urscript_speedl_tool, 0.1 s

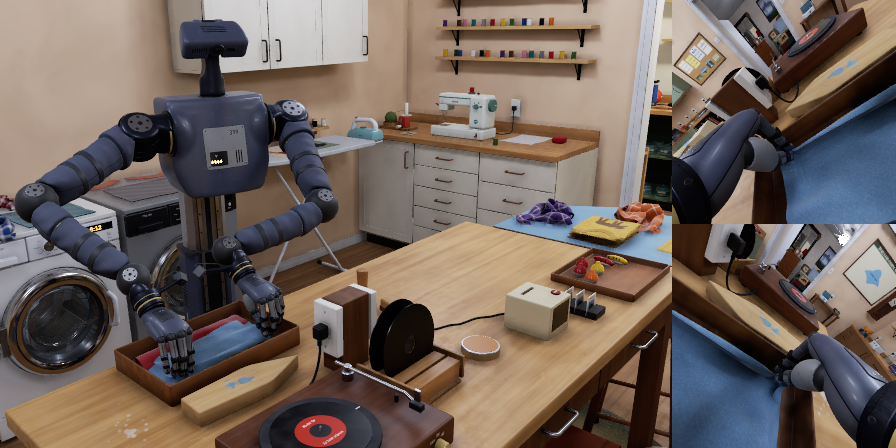R -330 686 1189, 18 97 -18, 70 -26 -67, 0, tips 14 42 126, 21 54 127, 2 50 127, -13 47 121, -27 49 110. L -177 686 1350, 19 97 -18, -70 26 67, 0, tips 14 -39 125, 21 -50 126, 5 -49 126, -13 -47 122, -28 -49 109. Base. Camera 734, -1 30 95, 100 2 0

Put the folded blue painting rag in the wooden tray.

speedl(in_tool([0.000, 0.000, 0.000, 0.00, 0.00, 0.00]), a=5) # right
rq_move(255) # right
set_thumb([-0.012, -0.119, 0.055]) # right
set_index([0.007, 0.080, 0.031]) # right
set_middle([-0.005, 0.065, 0.018]) # right
set_ring([0.000, 0.052, 0.006]) # right
set_little([-0.011, 0.046, 0.005]) # right
speedl(in_tool([0.000, 0.000, 0.000, 0.00, 0.00, 0.00]), a=5) # left
rq_move(255) # left
set_thumb([-0.011, 0.105, 0.050]) # left
set_index([0.007, -0.095, 0.038]) # left
set_middle([-0.005, -0.076, 0.017]) # left
set_ring([0.000, -0.058, 0.005]) # left
set_little([-0.007, -0.052, 0.005]) # left
set_base([0.000, 0.000, 0.00])
